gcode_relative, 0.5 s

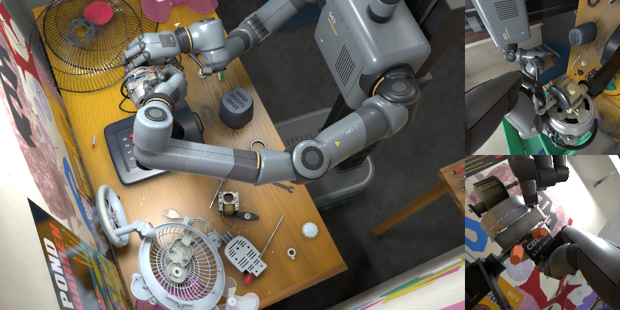R 678 -88 394, 84 -8 -54, 54 18 82, 0, tips 15 43 123, 24 48 124, 6 47 121, -14 43 56. L 625 -5 440, 29 -86 -43, 95 21 22, 0, tips 17 -36 106, 25 -53 108, 6 -44 72, -13 -40 64. Base. Camera 676 587 1384, -16 -35 -93, -94 33 4

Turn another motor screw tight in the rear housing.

T1 G91 G1 X0.0 Y0.0 Z0.0 A0.0 B0.0 C0.0 S0.2
T2 G91 G1 X-1.2 Y-0.4 Z-1.3 A3.2 B-24.0 C-1.0 S0.0
T2 M100 (thumb) -1.2 7.2 4.6
T2 M100 (index) 0.5 -6.3 5.1
T2 M100 (middle) 0.0 -0.1 -5.7
T2 M100 (ring) -0.1 -0.1 -4.7
